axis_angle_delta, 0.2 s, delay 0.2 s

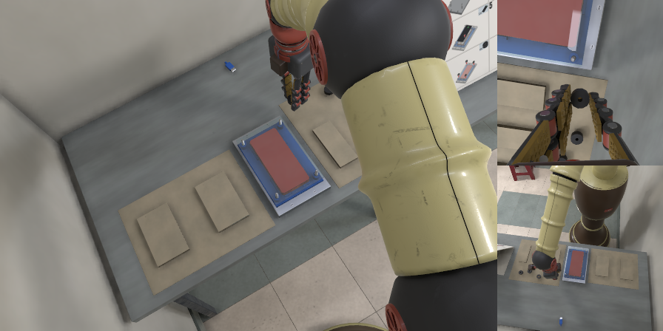R 547 -495 91, 0 1 -100, 96 -26 0, 24. Base. Camera 236 -27 900, 33 -29 -90, -82 -55 -13

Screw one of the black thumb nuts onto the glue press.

position: 0.4 3.3 0.0; rotation: 0.00 0.00 1.00 31.6; gripper: 1.4
base: 0.0 0.0 0.0
